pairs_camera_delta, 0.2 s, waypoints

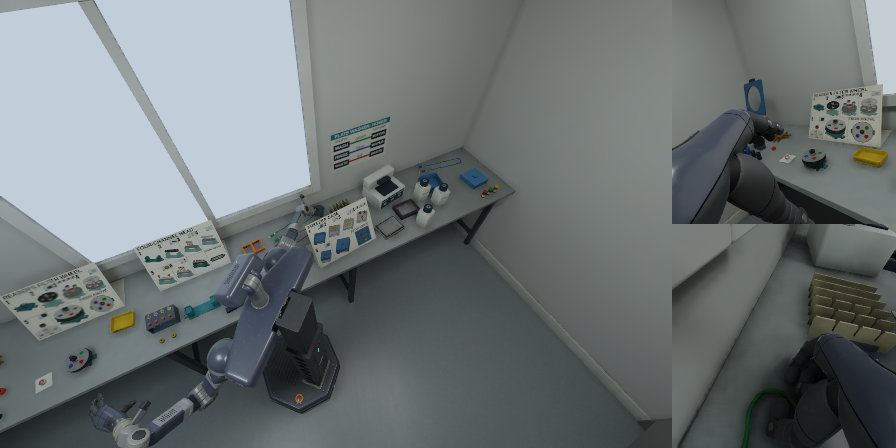R -137 -85 2050, -13 23 96, 94 -28 20, 10, tips 17 29 106, 18 65 108, 6 44 74, -10 40 66, -21 39 60. L -826 663 1088, -44 2 90, 82 41 39, 96, tips 15 12 123, 21 -106 124, 4 -106 125, -13 -107 122, -28 -104 102. Base. Camera 1580, -1 -60 -80

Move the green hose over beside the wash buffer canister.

R: position x=+0 y=+2 z=+2 rotation rx=-0.2 ry=+0.0 rz=+0.0 grip=-5 thumb thumb_x=+0 thumb_y=+3 thumb_z=+0 index index_x=+1 index_y=-5 index_z=+0 middle middle_x=+0 middle_y=+0 middle_z=+0 ring ring_x=+0 ring_y=+0 ring_z=+0 little little_x=+0 little_y=+0 little_z=+0 | L: position x=+0 y=+0 z=+0 | base forward=+0 left=+0 turn_left=+0.0
